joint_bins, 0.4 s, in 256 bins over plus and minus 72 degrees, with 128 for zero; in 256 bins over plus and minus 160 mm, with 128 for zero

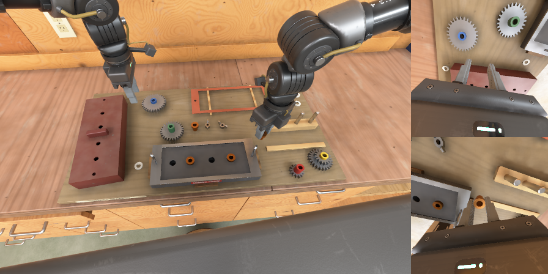R joints 111 35 -118 130 -67 2 -23, 414 -241 92, 1 0 -100, 42 -91 0, 25. L joints 111 12 -118 83 -69 23 -113, 587 141 145, 0 0 -100, -100 5 0, 38. Torso joints 802. Base. Head -9 57. Camera 119 -13 564, 54 -9 -84, -16 -99 0

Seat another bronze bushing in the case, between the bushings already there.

127 102 138 130 130 130 158 0 128 128 128 128 128 128 128 89 129 128 128 128 128 128
